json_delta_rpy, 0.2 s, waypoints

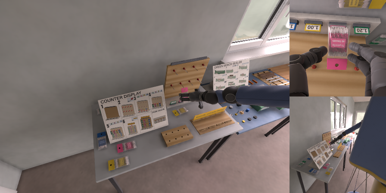R 813 -380 911, 74 19 -64, -24 97 1, 50, tips 0 -37 176, 15 36 178, -15 36 178. Base. Camera 137 -15 1596, 71 -5 -70, -8 -100 -1

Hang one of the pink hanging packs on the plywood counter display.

{"arm": {"position": {"x": 11.8, "y": 2.1, "z": 2.6}, "rotation": {"roll": 2.0, "pitch": -7.6, "yaw": -0.1}, "grip": 0.23, "thumb": {"thumb_x": 0.0, "thumb_y": 7.9, "thumb_z": -1.9}, "index": {"index_x": 0.0, "index_y": -6.5, "index_z": -1.1}, "middle": {"middle_x": 0.0, "middle_y": -6.5, "middle_z": -1.0}}}
